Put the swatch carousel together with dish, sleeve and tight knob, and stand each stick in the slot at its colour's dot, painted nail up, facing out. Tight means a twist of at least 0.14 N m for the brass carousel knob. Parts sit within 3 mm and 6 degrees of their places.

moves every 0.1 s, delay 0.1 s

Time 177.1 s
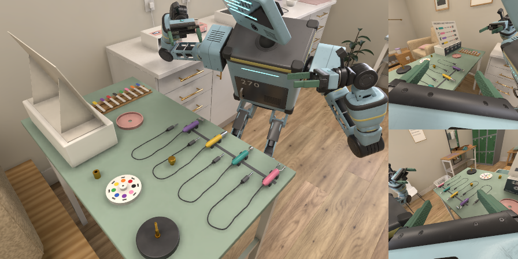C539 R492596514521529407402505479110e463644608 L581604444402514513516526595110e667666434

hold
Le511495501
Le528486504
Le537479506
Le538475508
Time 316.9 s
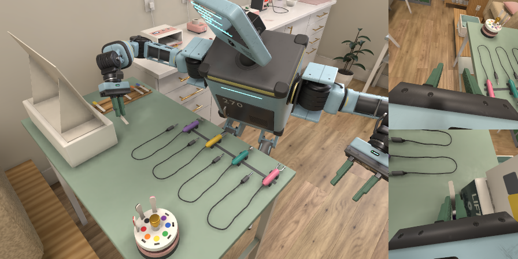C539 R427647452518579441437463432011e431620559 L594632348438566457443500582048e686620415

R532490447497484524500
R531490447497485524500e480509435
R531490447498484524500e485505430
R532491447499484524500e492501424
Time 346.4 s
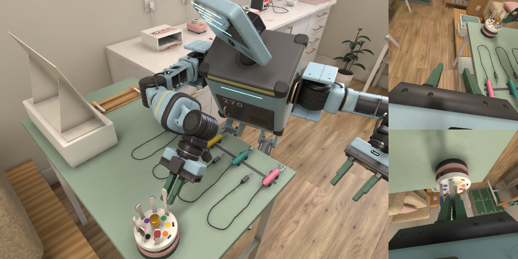C539 R479642349459574447579500439011e465615444 L594632349438566457443500582048e686620415

R500505500
hold
hold
hold
R500506500
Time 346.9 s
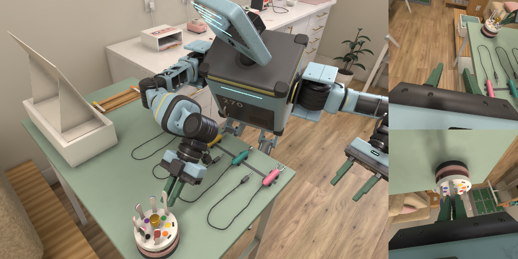C539 R479644349459574447579500439011e465616444 L594632348438566457443500582048e686620415

R500512500
R500516500
R500516500
R500512500
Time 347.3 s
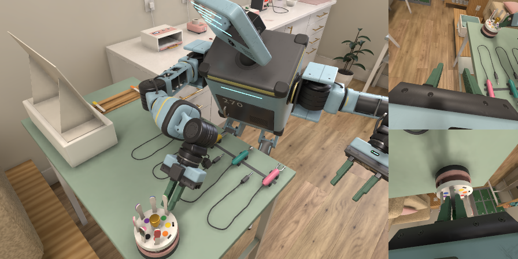C539 R479649349459574447579500439011e464618444 L594632348438566457443500582048e686620415

R500508500500499500500
R498503502500493500500
R495501503500486500500
R493500504500482500500
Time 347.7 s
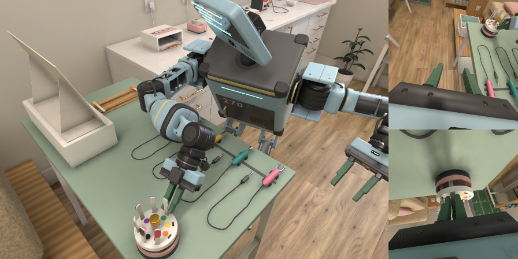C539 R479652350463574444583500445011e462620445 L594632348438566457443500582048e686620415

R493501504501481500500
R493501503501482500500
R493500502501482500500
R493500501500482499500
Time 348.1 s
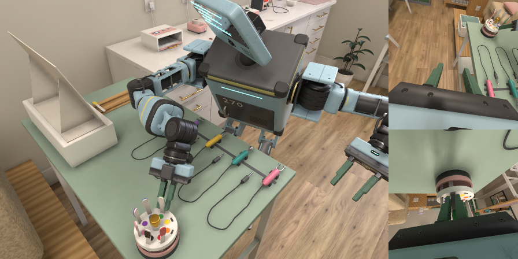C539 R475652351479574436595501469011e452621451 L594632349438566457443500582048e686620415

R492500501500482499500
R492501501500483500500
R493501500500482500500
R493500499501482500500
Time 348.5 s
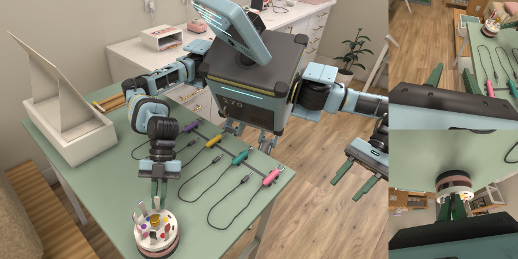C539 R472652351497574433600500496011e446623457 L594632349438566457443500582048e686620415

R493500499501483500500
R496501500500490500500
R498502500
R500502500
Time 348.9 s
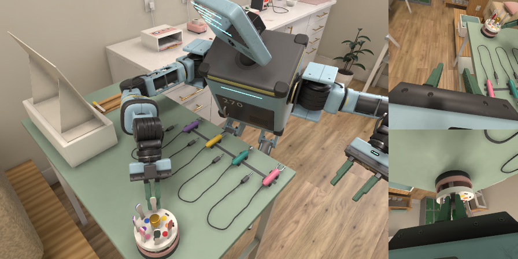C539 R470652351510574434599500515011e443625459 L593632348438566457443500582048e686620415

R500501500500500500500
hold
hold
R500501500500500500514
R500501500500500500511
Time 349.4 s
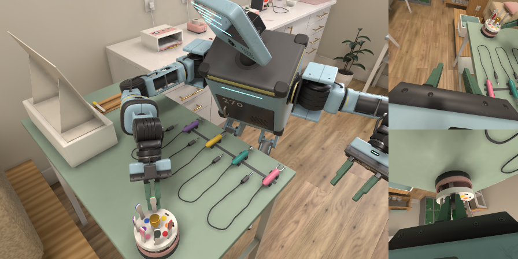C539 R470653351510574434599500515013e443625459 L594632349438566457443500582048e686620415

hold
hold
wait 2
R499494510
R497487520500500500505
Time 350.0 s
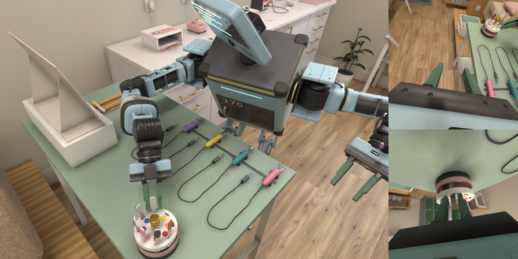C539 R470653351510574434599500515022e443625459 L594632349438566457443500582048e686620415

R494482532500499499500
R493481541501498498500
R490483551501496496497
R488487558502495494500
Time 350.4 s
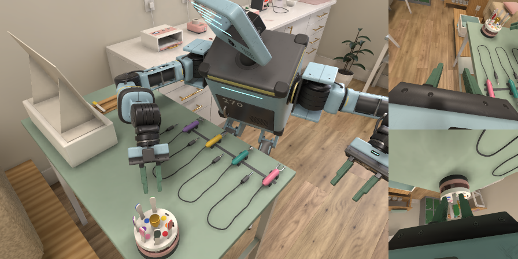C539 R468646364512574434599499516027e435623469 L594632348438566457443500582048e686620415

R486490562503495493500
R485491563503497492500
R484492562503499491500
R482493562504502490500
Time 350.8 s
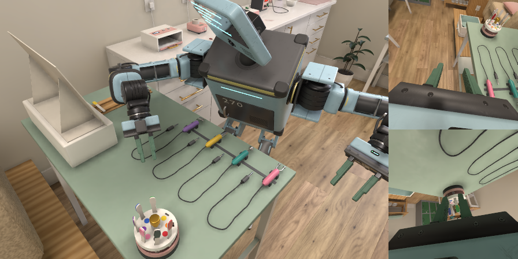C539 R462641389522574437597489521024e424624491 L593632349438566457443500582048e686620416

R480494561506507487500
R478496560508512484500
R476497560510517480500
R474499559512522476500
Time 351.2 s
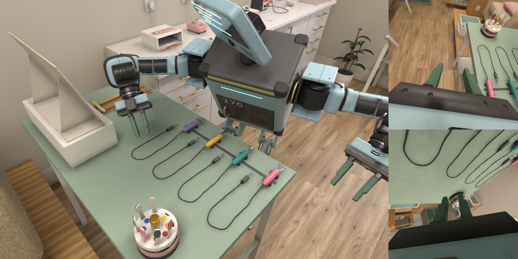C539 R454638416529574439595471510024e420625518 L594632349438566457443500582048e686620416

R472500558514525474500
R470502558515526474500
R468503556515526474500
R466504555516526474500
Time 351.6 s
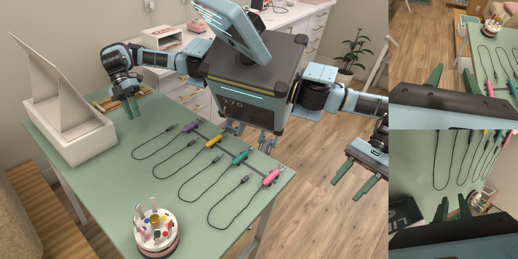C539 R442638441535573442576441472024e424623545 L594632349438566457443500582048e686620416

R464506553517526474500
R462508551517526475500e519495532
R461510549517526476500e515496522
R460512548518526476500e511497515
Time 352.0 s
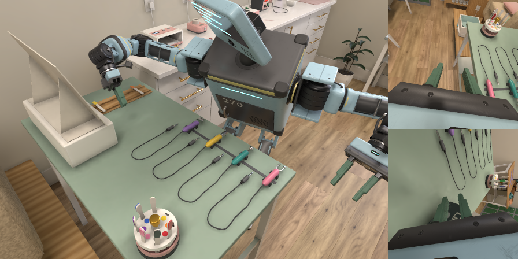C539 R427640464541572444531431435024e433619563 L594632349438566457443500582048e686620415

R458514547519526476500
R456516545519526476500
R454517542519525477500
R454518539519524478500
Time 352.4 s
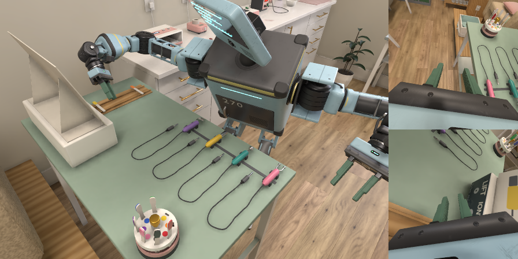C539 R409646484545571446479449416024e437617568 L594632349438566457443500582048e686621415

R457518535518523480500
R461518530517521482500
R469517518514517485500
R478516507511513489500
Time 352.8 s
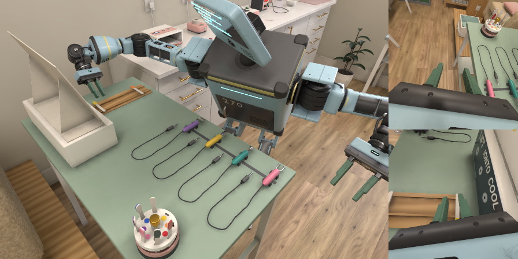C539 R391653500549570447440483422024e433619561 L594631349438566457443500582048e686621415

R488513500507508494500
R494508497504505497500
R497504497
R499502498501501500500
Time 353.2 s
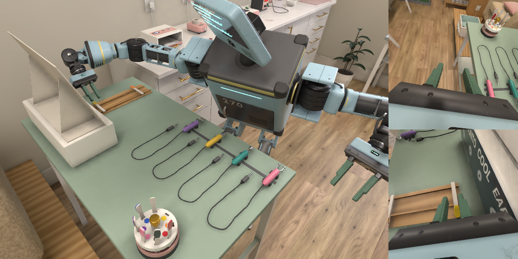C539 R384658501550569448428499430024e429622555 L594632348438566457443500582048e686621415

hold
R500500500
hold
hold
hold
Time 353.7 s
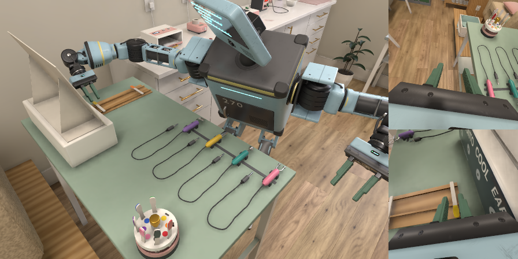C539 R384658501550570448428500431024e429622555 L594632349438566457443500582048e686621415

R505508496
R509516493
R507518494
R503513497499501499500
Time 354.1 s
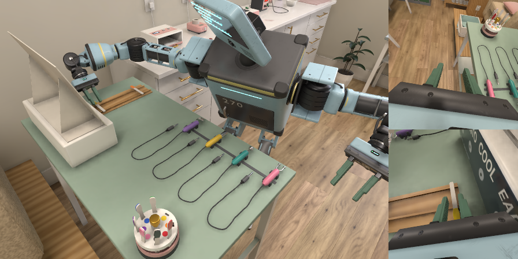C539 R386663499550570448428500431024e429622556 L594632348438566457443500582048e686621415

R501508499
R500503500500500500500
hold
R500499500500500500476
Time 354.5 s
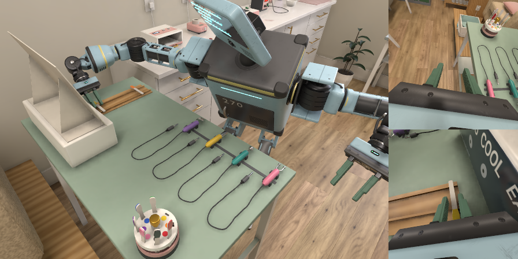C539 R387665499550569448427500431024e430622557 L594632349438566457443500582048e686621415

hold
hold
hold
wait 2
R503490503
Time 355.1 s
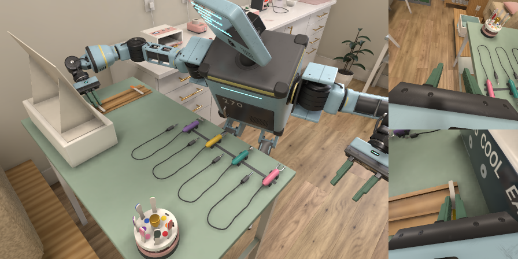C539 R387665499550569448427500431011e430622557 L594632348438566457443500582048e686621415

R507480504499499502500
R515478495496495507500
R524481482492489513500e513492519
R533484469487483520500e514494520
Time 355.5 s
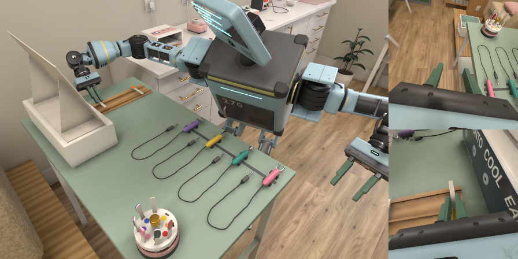C539 R390659499548570447430495429011e432619561 L594631349438566457443500582048e686621415

R538487461484480525500
R541488456484478528500
R542488454485477529500
R541488453486476529500
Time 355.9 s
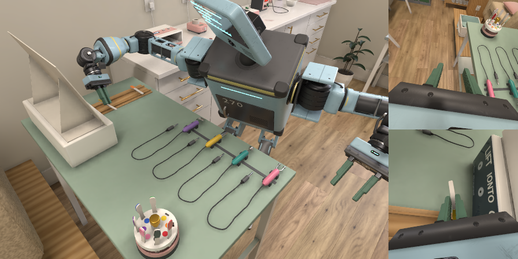C539 R406653483537575445460460418011e437617568 L594632349438566457443500582048e686620415

R540488452487475530500
R539489452489475530500
R538489452490475530500
R537489451491475530500
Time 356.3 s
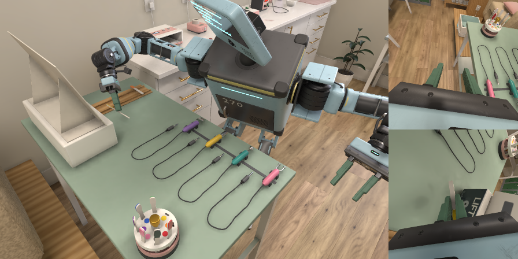C539 R423648462524579443514439422011e435618565 L594632349438566457443500582048e686620415

R536490450493475530500
R536490449495477529500
R535490448496479527500e476511435
R534490448498484523500
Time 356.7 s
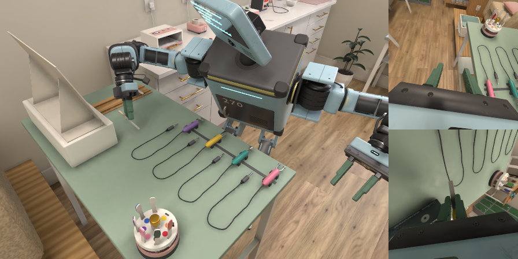C539 R439644441509580441565450442011e425623545 L594632349438566457443500582048e686620415

R534491448499490520500
R533492448499495516500
R532492447499499514500
R531492447500503511500
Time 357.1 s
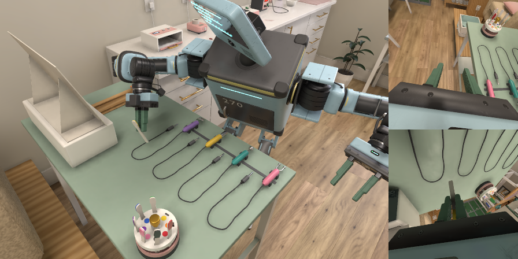C539 R454640418496580440586472456011e420625512 L594632348438566457443500582048e686620415

R531492446500505509500e520487427
R531493445499505508500
R530493445499506508500
R529494444500506507500
